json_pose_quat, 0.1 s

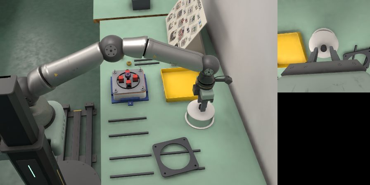R 23 -702 892, 0 0 -100, -100 -2 0, 40. Base. Camera -815 -398 1912, 67 -3 -74, -8 -100 -3
{"arm": {"position": [0.023, -0.702, 0.892], "rotation": [0.001, -0.713, 0.701, 0.001], "gripper": 0.040}, "base": [0.000, 0.000, 0.000]}

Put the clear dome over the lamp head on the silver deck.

{"arm": {"position": [0.023, -0.702, 0.881], "rotation": [0.000, -0.713, 0.701, 0.003]}}
